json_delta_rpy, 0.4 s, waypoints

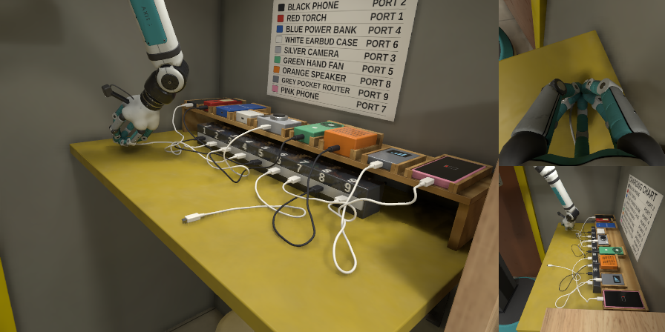R 527 336 36, -30 62 -73, 95 28 -15, 6, tips 0 -12 146, 10 -4 144, 6 8 145, -7 11 145, -9 -4 144. Base. Camera 196 -578 300, 62 71 -34, 76 -64 5

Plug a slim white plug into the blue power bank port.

{"arm": {"position": {"x": 7.2, "y": -0.8, "z": 6.0}, "rotation": {"roll": -0.1, "pitch": 1.6, "yaw": -16.5}, "grip": 0.00, "thumb": {"thumb_x": 0.0, "thumb_y": 5.8, "thumb_z": -3.1}, "index": {"index_x": -4.7, "index_y": 2.0, "index_z": -2.7}, "middle": {"middle_x": -3.1, "middle_y": -4.1, "middle_z": -3.0}, "ring": {"ring_x": 3.8, "ring_y": -6.5, "ring_z": -4.2}, "little": {"little_x": 5.1, "little_y": 2.3, "little_z": -3.3}}, "base": {"forward": -0.1, "left": -0.1, "turn_left": 0.0}}
